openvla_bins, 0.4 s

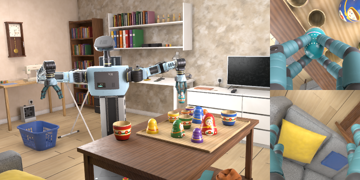R -582 48 1879, 3 98 17, 100 -2 -10, 112, tips 19 -66 131, 19 66 131, -19 66 131, -19 -66 131. L 353 15 2031, 9 97 21, 29 18 -94, 8, tips 20 10 129, 19 -14 130, -19 -12 130, -19 10 130. Base. Camera 1339, -3 -99 -17

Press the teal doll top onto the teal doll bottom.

128 128 128 128 128 128 255 128 128 128 128 128 128 128 128 128 128 128 128 141 147 134 127 128 127 0 128 128 128 128 128 128 128 127 129 128 128 128 128 128 128
